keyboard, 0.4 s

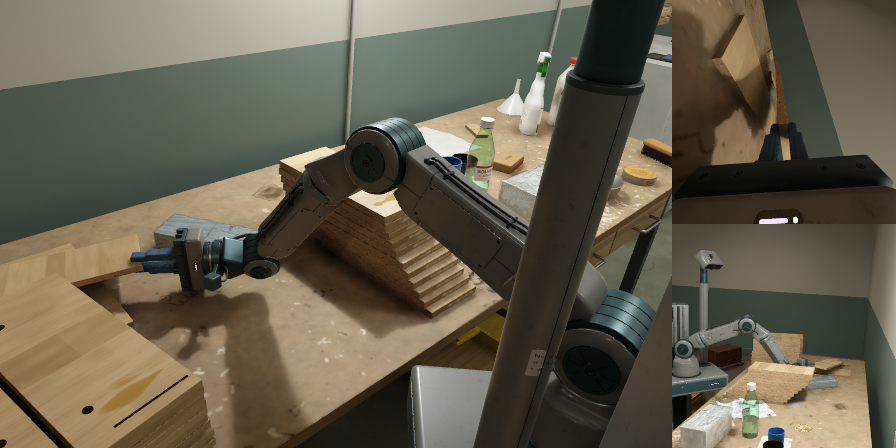R -339 585 840, -100 5 -9, -5 -100 0, 12. Camera 655, 2 50 86, 100 -4 0

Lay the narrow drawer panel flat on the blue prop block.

> d3 r12 w1 x12
